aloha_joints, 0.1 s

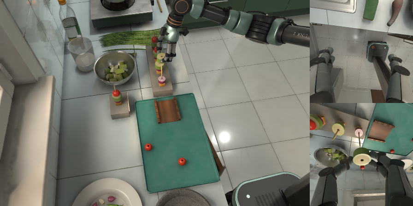R joints 32 57 68 63 -92 -120, 553 -599 238, 35 13 -93, -24 97 5, 35, tips 0 -26 145, 12 26 146, -12 25 146. L joints -21 136 122 -59 49 -61, 411 361 278, 0 0 -100, 0 -100 0, 126, tips 0 75 145, 12 -74 147, -12 -74 147. Torso joints 775. Base. Camera 734 153 1014, -10 -56 -82, -97 23 -3
[-0.364, 2.375, 2.129, -1.037, 0.852, -1.061, 1.00, 0.000, 0.075, 0.145, 0.012, -0.074, 0.147, -0.012, -0.074, 0.147, 0.561, 0.999, 1.190, 1.095, -1.598, -2.092, 0.28, 0.000, -0.026, 0.145, 0.012, 0.026, 0.146, -0.012, 0.025, 0.146, 0.775, 0.000, 0.000, 0.000]

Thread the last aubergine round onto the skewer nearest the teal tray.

[-0.365, 2.377, 2.128, -1.036, 0.851, -1.062, 1.00, 0.000, 0.075, 0.145, 0.012, -0.074, 0.147, -0.012, -0.074, 0.147, 0.556, 0.968, 1.161, 1.055, -1.582, -2.114, 0.15, 0.000, -0.009, 0.140, 0.012, 0.012, 0.143, -0.012, 0.012, 0.143, 0.775, 0.000, 0.000, 0.000]
